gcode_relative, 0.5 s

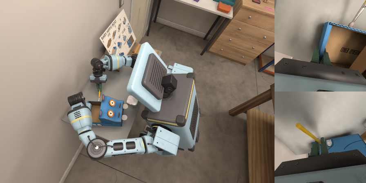R 583 30 932, -24 45 -86, -94 -32 9, 7. L 584 219 905, -11 -4 -99, -94 -32 11, 9. Base. Camera 227 457 1881, 8 -49 -87, -93 -36 12

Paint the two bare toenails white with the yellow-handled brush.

T1 G91 G1 X-1.5 Y-0.2 Z4.8 A0.0 B0.0 C0.0 S0.0
T2 G91 G1 X0.4 Y0.3 Z0.1 A0.0 B0.0 C0.0 S0.0
